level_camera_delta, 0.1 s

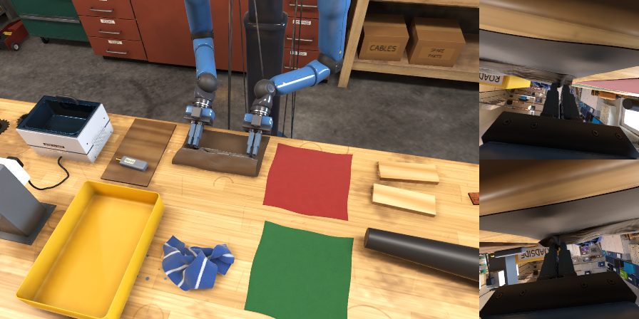R -198 882 788, -22 45 -86, 97 0 -25, 7. L 5 882 740, -23 45 -86, 97 1 -25, 9. Camera 1799, -3 78 62, 100 4 0

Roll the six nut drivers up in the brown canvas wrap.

R497500501500501501521 L502501500500500499518
